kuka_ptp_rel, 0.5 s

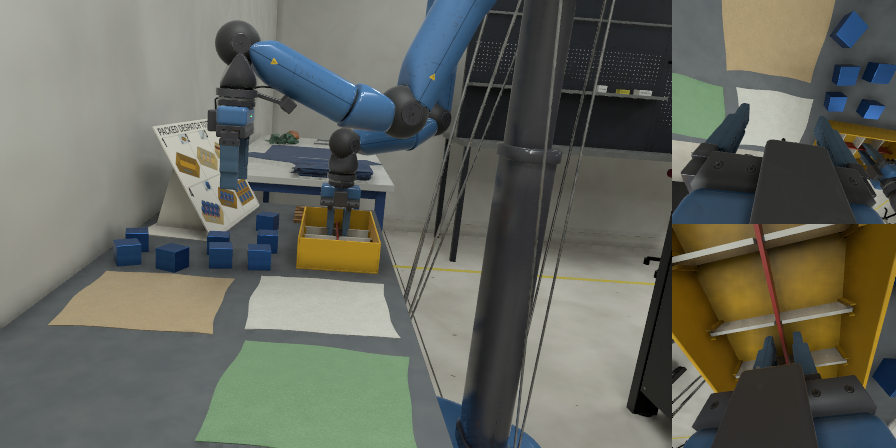R joints -40 -7 92 0 -84 -50, 314 -17 833, 0 1 -100, 100 1 0, 26. L joints 16 17 96 0 -114 -16, 511 342 1021, 0 0 -100, 0 -100 0, 94. Torso joints 822. Base. Camera 347 1302 1193, -2 -97 -25, -100 0 7

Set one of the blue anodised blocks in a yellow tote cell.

R: PTP_REL {A1 1.59, A2 -0.61, A3 12.10, A4 0.02, A5 -11.40, A6 -0.78}
R: GRIP(35.3)
L: PTP_REL {A1 -0.01, A2 0.05, A3 -0.09, A4 0.00, A5 0.02, A6 0.01}
